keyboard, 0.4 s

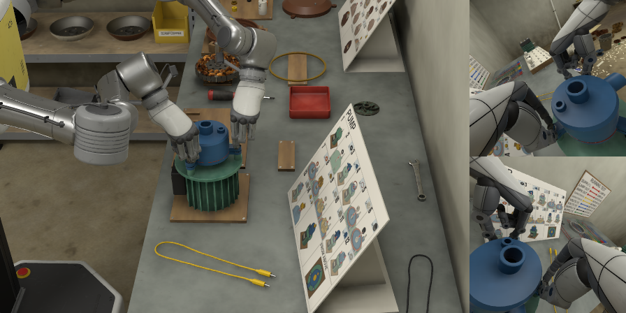R -152 1072 1470, 9 99 8, 66 0 -75, 0, tips 17 39 134, 17 62 134, 7 47 78, -11 44 69. L -38 1072 1525, -12 99 1, 12 0 99, 3, tips 16 -37 134, 17 -64 135, 7 -47 80, -11 -44 71. Base. Camera 1246, -2 59 81, 100 4 0

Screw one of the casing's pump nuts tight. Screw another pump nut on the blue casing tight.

R> r1 e9 thumb 0 -3 1 index 0 2 1 middle 0 0 -2 ring 0 0 -3 L> e14 x3 thumb 1 -13 -5 index 3 14 -5 middle -1 0 -4 ring 0 0 -5
